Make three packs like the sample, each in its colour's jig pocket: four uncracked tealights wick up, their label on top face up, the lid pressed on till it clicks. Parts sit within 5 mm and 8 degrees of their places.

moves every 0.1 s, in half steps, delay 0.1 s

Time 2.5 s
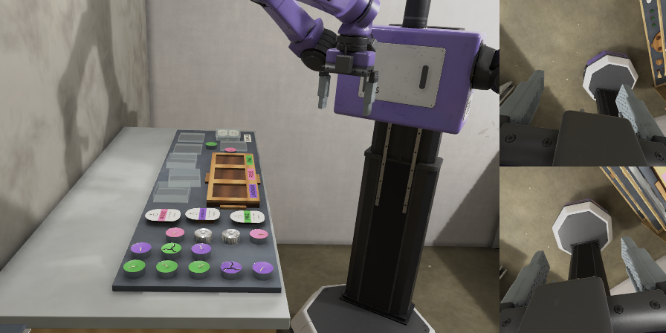C521 R554557488500600500415500553094e502486553 L625547410500600500415500552094e695499459

B558500506
B550500506
B538500504
R504498504 B523500503
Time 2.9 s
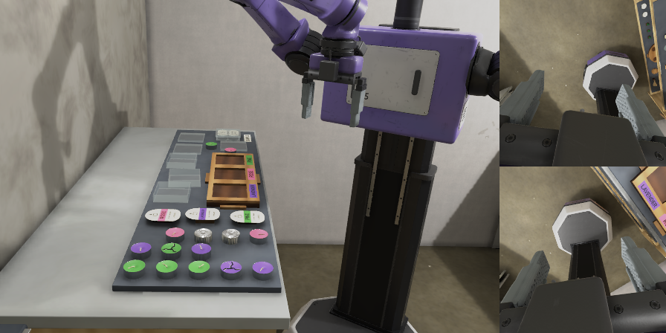C521 R544557467500600500414500551094e490486531 L615547390500600500414500551094e685498441

B509500499
B500500492
B499500480
R500498504 B499500469
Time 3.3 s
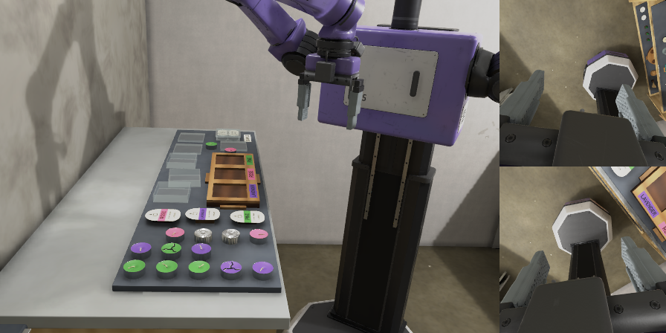C521 R542557465500600500415500552094e487486526 L613547387500600500414500552094e682498435

B500500459
L492502496 B500500450
R498500502 B500500441
B500500434
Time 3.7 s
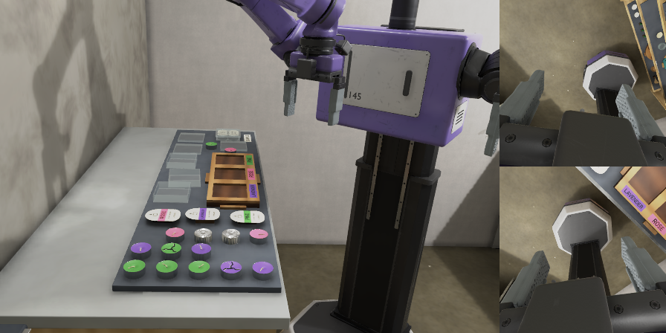C521 R533557472500600500422500562094e487486538 L594547386500600500421500562094e671499427

B500500428
R498500502 L498500502 B500500422
B500500418
B500500416
